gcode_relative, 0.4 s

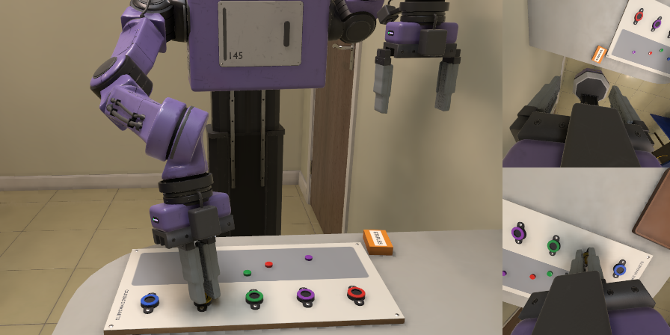R 707 -186 22, 25 11 -96, 41 -91 0, 11. L 560 161 230, 0 0 -100, 0 -100 0, 94. Camera 1230 -215 379, -93 16 -33, 17 99 0

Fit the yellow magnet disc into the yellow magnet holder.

T1 G91 G1 X0.2 Y-0.1 Z-0.9 A0.0 B0.0 C0.0 S25.9
